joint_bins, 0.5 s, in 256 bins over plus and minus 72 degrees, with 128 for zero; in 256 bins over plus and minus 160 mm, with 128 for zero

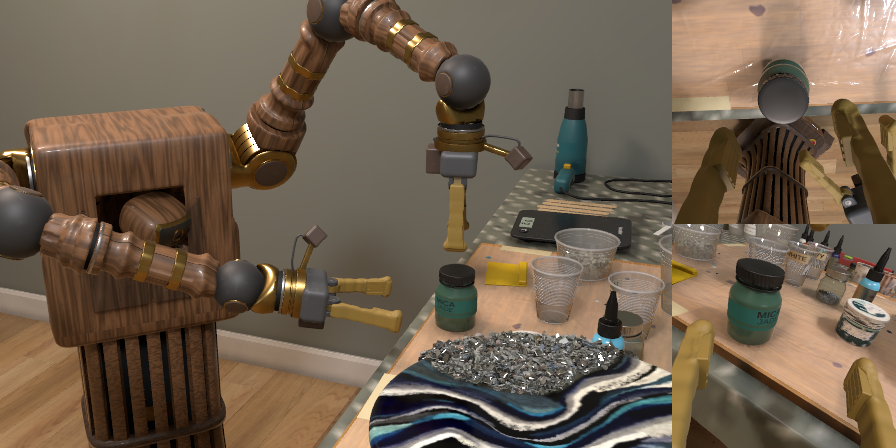R joints 98 -4 66 81 139 -16 -34, 492 277 56, 32 94 -16, 95 -32 0, 100. L joints 153 14 -10 80 -8 -70 -135, 489 385 147, 0 0 -100, 84 -54 0, 72. Torso joints 165. Camera 1422 -164 532, -88 35 -33, 37 93 -1

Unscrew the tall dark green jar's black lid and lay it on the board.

128 128 128 128 128 128 128 255 124 130 128 136 127 141 129 183 128
